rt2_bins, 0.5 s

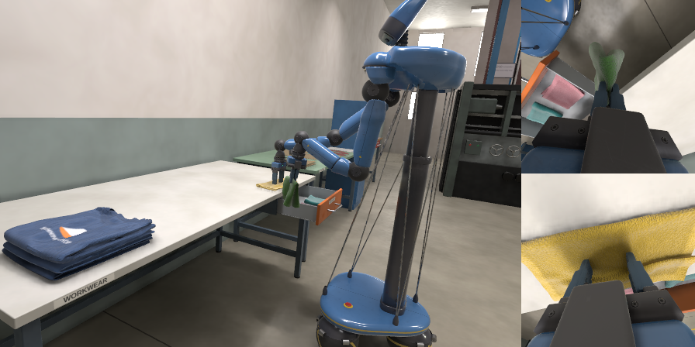R 624 -22 822, 0 -1 -100, -13 -99 1, 60. L 431 214 902, 12 0 -99, 82 56 10, 8. Base. Camera -183 1731 1266, 46 -86 -20, -87 -48 7

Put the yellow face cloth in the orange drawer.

0 127 128 124 128 128 128 118 128 126 127 136 130 57 244 128 128 128
